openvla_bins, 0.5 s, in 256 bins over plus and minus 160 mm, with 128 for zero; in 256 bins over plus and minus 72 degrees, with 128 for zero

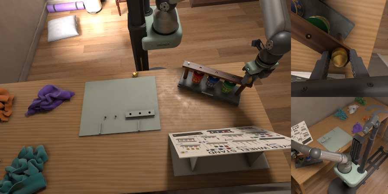R 471 -77 764, 7 47 88, 97 -25 5, 36. Base. Camera 833, -6 -47 -88

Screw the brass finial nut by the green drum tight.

128 128 128 124 96 68 82 128 128 128
